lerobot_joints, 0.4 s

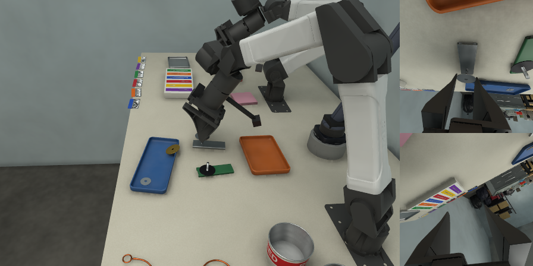R joints -7 -56 148 33 82 13, 284 -295 931, 82 3 -57, 15 95 26, 75. L joints 53 23 97 35 107 30, 341 -28 839, 48 -14 -87, 32 95 2, 39. Camera 435 634 1309, -10 -81 -57, -100 9 4
{"right_j1.pos": -7.2, "right_j2.pos": -55.5, "right_j3.pos": 147.5, "right_j4.pos": 33.3, "right_j5.pos": 82.4, "right_j6.pos": 13.4, "right_grip.pos": 100, "left_j1.pos": 53.3, "left_j2.pos": 23.0, "left_j3.pos": 97.3, "left_j4.pos": 35.2, "left_j5.pos": 107.4, "left_j6.pos": 30.5, "left_grip.pos": 52}

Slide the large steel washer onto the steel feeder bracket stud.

{"right_j1.pos": -7.2, "right_j2.pos": -55.5, "right_j3.pos": 147.5, "right_j4.pos": 33.3, "right_j5.pos": 82.4, "right_j6.pos": 13.4, "right_grip.pos": 100, "left_j1.pos": 53.3, "left_j2.pos": 23.5, "left_j3.pos": 97.3, "left_j4.pos": 35.2, "left_j5.pos": 108.2, "left_j6.pos": 33.6, "left_grip.pos": 38}
